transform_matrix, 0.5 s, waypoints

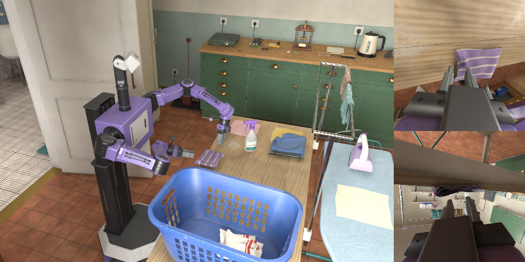R 371 176 829, 91 32 -25, -39 88 -29, 31. L 520 295 877, -6 -32 -95, -20 -92 32, 29. Base. Camera 962 -1373 2032, -29 80 -53, 94 33 -1
right matrix: -0.130 -0.387 0.913 0.371 -0.360 0.876 0.321 0.176 -0.924 -0.287 -0.253 0.829; gripper: 0.031
left matrix: 0.977 -0.203 -0.064 0.520 -0.212 -0.924 -0.317 0.295 0.005 0.324 -0.946 0.877; gripper: 0.029
base: 0.000 0.000 0.000

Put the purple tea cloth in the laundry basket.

right matrix: -0.293 -0.180 0.939 0.370 0.179 0.954 0.239 0.157 -0.939 0.238 -0.248 0.829; gripper: 0.034
left matrix: 0.830 -0.552 -0.084 0.486 -0.558 -0.817 -0.146 0.291 0.012 0.168 -0.986 0.892; gripper: 0.032
